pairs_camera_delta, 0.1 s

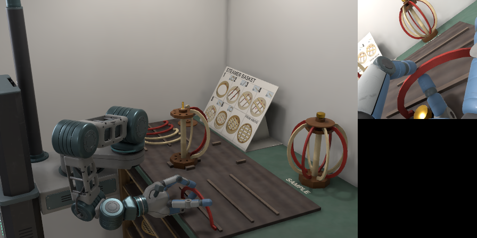R 38 223 1335, 88 -19 43, 9 97 24, 11, tips 0 -15 158, 109 0 150, 0 15 158, -109 0 149. Base. Camera 753, -2 -94 -35

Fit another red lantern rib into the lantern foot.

position x=+0 y=+0 z=+0 rotation rx=+0.0 ry=+0.0 rz=+0.1 grip=+8 thumb thumb_x=+0 thumb_y=-5 thumb_z=+0 index index_x=+0 index_y=+0 index_z=+0 middle middle_x=+0 middle_y=+5 middle_z=+0 ring ring_x=+0 ring_y=+0 ring_z=+0 | base forward=+0 left=+0 turn_left=+0.0
